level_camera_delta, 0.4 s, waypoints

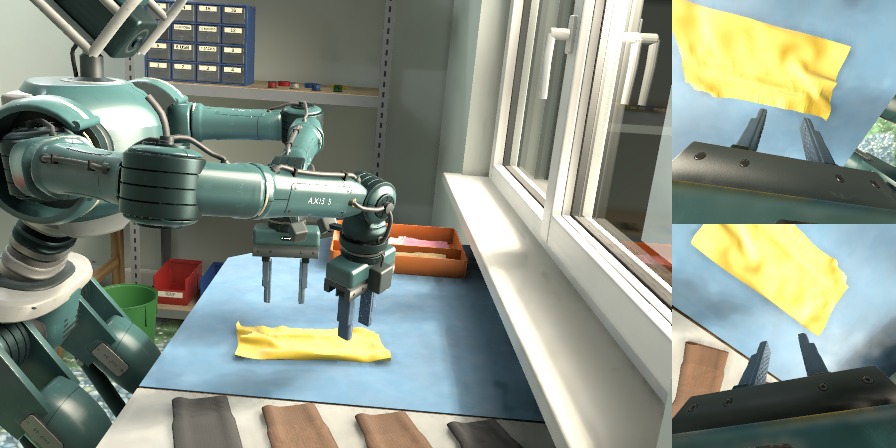R 54 417 910, -1 99 17, 62 -13 78, 40. L -63 436 1054, 1 100 -6, -100 1 -4, 48. Base. Camera 1242, 2 28 96, 100 -6 0

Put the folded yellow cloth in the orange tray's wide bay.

R473506503509535508509 L511500501498498500503 B500500500
